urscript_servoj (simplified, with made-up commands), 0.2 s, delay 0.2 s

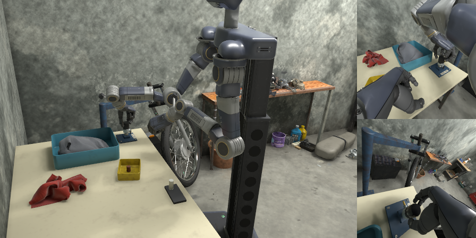R joints -10 43 8 49 -36 -113 122, 515 -257 876, 0 0 -100, -57 -82 0, 40, tips 16 19 124, 24 75 125, 5 74 125, -10 42 57, -22 41 52. L joints -79 -8 25 109 161 60 -105, 351 -81 911, 5 -51 -86, -100 -10 0, 21, tips 14 -22 125, 15 -72 125, 6 -43 74, -10 -40 66, -21 -39 59. Torso joints 672. Base. Camera 401 1377 1602, -10 -91 -39, -99 10 3
right: servoj([-0.1713, 0.7461, 0.1362, 0.8498, -0.6246, -1.9730, 2.1285])
right: rq_move(148)
right: set_thumb([0.016, 0.019, 0.124])
right: set_index([0.024, 0.075, 0.125])
right: set_middle([0.005, 0.074, 0.125])
right: set_ring([-0.010, 0.042, 0.057])
right: set_little([-0.022, 0.041, 0.052])
left: servoj([-1.3866, -0.1346, 0.4328, 1.9075, 2.8105, 1.0558, -1.8251])
left: rq_move(200)
left: set_thumb([0.014, -0.022, 0.125])
left: set_index([0.015, -0.072, 0.125])
left: set_middle([0.006, -0.043, 0.074])
left: set_ring([-0.010, -0.040, 0.066])
left: set_little([-0.021, -0.039, 0.059])
set_torso([0.672])
set_base([0.000, 0.000, 0.0000])

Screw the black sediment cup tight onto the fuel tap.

right: servoj([-0.1083, 0.4334, -0.0608, 1.3126, -0.6216, -1.6861, 1.4279])
right: rq_move(139)
right: set_thumb([0.015, 0.017, 0.124])
right: set_middle([0.006, 0.075, 0.125])
right: set_ring([-0.010, 0.040, 0.063])
right: set_little([-0.021, 0.040, 0.057])
left: servoj([-1.3862, -0.1341, 0.4334, 1.9063, 2.8111, 1.0548, -1.8258])
left: set_thumb([0.015, -0.022, 0.125])
